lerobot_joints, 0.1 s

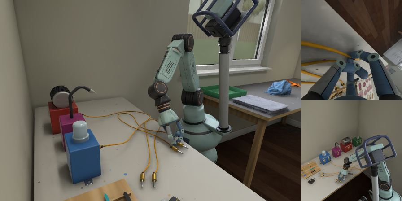R joints -26 6 114 38 46 -104, 351 307 811, -11 53 -84, -18 82 54, 15, tips 0 28 102, 8 0 141, -11 1 142. Torso joints 49. Base. Camera 833 855 1243, -50 -81 -32, -86 51 4
{"j1.pos": -26.0, "j2.pos": 6.3, "j3.pos": 114.2, "j4.pos": 37.5, "j5.pos": 45.6, "j6.pos": -103.6, "grip.pos": 11, "thumb_x.pos": 0.0, "thumb_y.pos": 28.3, "thumb_z.pos": 102.5, "index_x.pos": 7.7, "index_y.pos": 0.2, "index_z.pos": 141.0, "middle_x.pos": -10.8, "middle_y.pos": 0.9, "middle_z.pos": 142.3, "t1.pos": 49.3, "forward.pos": 0.0, "left.pos": 0.0, "turn_left.pos": 0.0}

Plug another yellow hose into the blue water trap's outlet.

{"j1.pos": -26.0, "j2.pos": 6.5, "j3.pos": 114.2, "j4.pos": 37.5, "j5.pos": 45.5, "j6.pos": -103.6, "grip.pos": 9, "thumb_x.pos": 0.0, "thumb_y.pos": 28.2, "thumb_z.pos": 101.8, "index_x.pos": -11.5, "index_y.pos": -2.7, "index_z.pos": 127.8, "middle_x.pos": 3.4, "middle_y.pos": -2.3, "middle_z.pos": 135.2, "t1.pos": 49.2, "forward.pos": 0.1, "left.pos": 0.0, "turn_left.pos": 0.0}
